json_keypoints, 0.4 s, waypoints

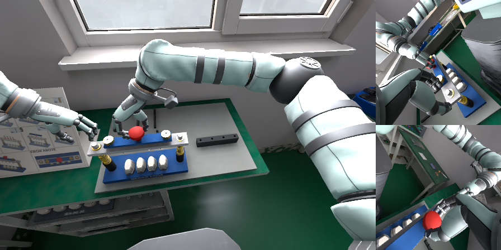R 424 89 224, 0 -1 -100, -26 97 -1, 36, tips 12 11 104, 20 59 105, 5 59 105. L 424 229 223, 0 0 -100, -8 100 0, 39, tips 13 -14 104, 20 -65 105, 5 -65 106. Base. Head -9 41. Camera 150 -11 551, 64 -12 -76, -16 -99 2
{"right": {"points": [424.4, 89.8, 343.5, 431.4, 62.0, 223.7, 417.0, 115.7, 223.4], "thumb": [12.5, 10.7, 104.5], "index": [20.0, 59.0, 105.4], "middle": [5.4, 58.6, 105.3]}, "left": {"points": [424.2, 228.8, 342.8, 421.8, 258.4, 222.9, 426.7, 199.9, 222.7], "thumb": [12.7, -13.8, 104.4], "index": [20.0, -64.8, 105.0], "middle": [5.0, -65.4, 105.8]}, "base": [0.0, 0.0, 0.000], "head": [-0.161, 0.715]}

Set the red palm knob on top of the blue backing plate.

{"right": {"points": [426.2, 89.6, 342.4, 425.7, 67.8, 222.7, 426.3, 108.4, 222.2], "thumb": [13.6, 24.9, 102.7], "index": [19.1, 51.5, 104.2], "middle": [5.3, 51.4, 103.2]}, "left": {"points": [424.4, 228.5, 342.6, 421.9, 258.3, 222.7, 426.8, 199.8, 222.4], "thumb": [12.6, -13.1, 104.4]}, "base": [0.1, 0.0, 0.000]}
